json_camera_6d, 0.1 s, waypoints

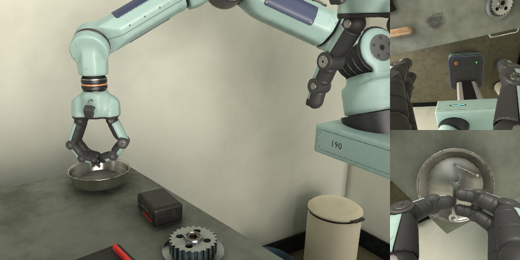R -235 76 943, 0 96 27, -100 -1 2, 0, tips 0 -13 159, 15 10 160, -15 10 161. L 228 -30 502, 0 96 27, -49 -24 84, 152, tips 0 92 177, 15 -91 178, -15 -91 178. Camera 387, 0 -96 -27
{"right": {"position": [-0.235, 0.076, 0.943], "rotation": [-0.023, 0.269, -0.963, -1.000, -0.007, 0.022], "gripper": 0.000, "thumb": [0.000, -0.013, 0.159], "index": [0.015, 0.010, 0.160], "middle": [-0.015, 0.010, 0.161]}, "left": {"position": [0.228, -0.030, 0.502], "rotation": [-0.873, 0.131, -0.469, -0.487, -0.237, 0.841], "gripper": 0.152, "thumb": [0.000, 0.092, 0.177], "index": [0.015, -0.091, 0.178], "middle": [-0.015, -0.091, 0.178]}}

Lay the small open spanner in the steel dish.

{"right": {"position": [-0.235, 0.076, 0.943], "rotation": [-0.005, 0.272, -0.962, -1.000, -0.003, 0.005], "gripper": 0.000, "thumb": [0.000, -0.009, 0.157], "index": [0.015, 0.008, 0.159], "middle": [-0.015, 0.008, 0.160]}, "left": {"position": [0.228, -0.031, 0.502], "rotation": [-0.873, 0.131, -0.469, -0.487, -0.237, 0.841], "gripper": 0.152, "thumb": [0.000, 0.092, 0.177], "index": [0.015, -0.091, 0.178], "middle": [-0.015, -0.091, 0.178]}}
